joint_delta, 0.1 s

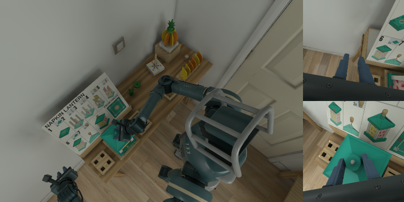R joints 71 6 -78 99 -141 84 62, 483 107 208, 55 27 -79, 43 -90 -1, 40. L joints 69 66 -62 87 -102 57 4, 610 392 257, 65 -18 -74, -27 -96 -1, 22. Torso joints 435. Base. Camera 205 239 1247, 17 -35 -92, -90 -44 1

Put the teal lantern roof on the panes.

R500499499500499501500510 B500500500
